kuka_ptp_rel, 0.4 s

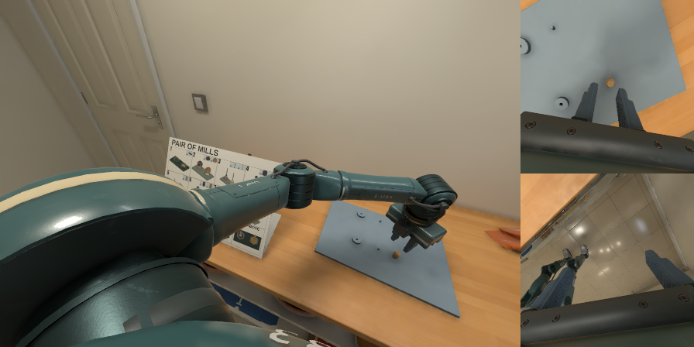R joints 134 4 110 78 41 82 110, 390 -546 1253, 0 0 -100, 0 -100 0, 110. L joints 72 5 -77 54 -115 79 26, 598 16 963, 17 -7 -98, -38 -93 0, 29. Torso joints 502. Base. Head 47 37. Camera 89 63 1444, 55 58 -60, 73 -68 0

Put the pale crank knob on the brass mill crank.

R: PTP_REL {A1 -0.03, A2 0.10, A3 0.01, A4 -0.08, A5 0.00, A6 0.00, A7 -0.01}
L: PTP_REL {A1 -1.27, A2 -1.69, A3 -0.75, A4 -2.97, A5 -0.59, A6 -2.15, A7 -0.74}
